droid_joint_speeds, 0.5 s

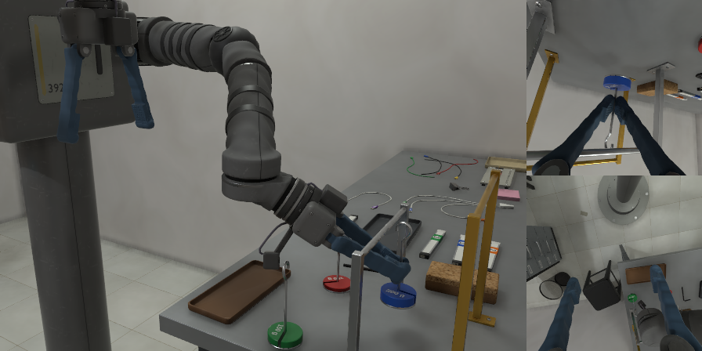R joints 106 46 -86 126 -112 118 -138, 384 -161 288, 0 0 -100, 0 100 0, 124. L joints 89 -12 -131 52 -150 77 -88, 773 1 94, 78 33 -53, -39 92 0, 2. Camera 934 -611 398, -51 82 -26, 85 53 0

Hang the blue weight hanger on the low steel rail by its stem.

[0.00, 0.00, 0.00, 0.00, 0.00, 0.00, 0.00, 0.00, 0.06, 0.02, 0.00, 0.11, 0.00, 0.04, 0.02, 1.00]
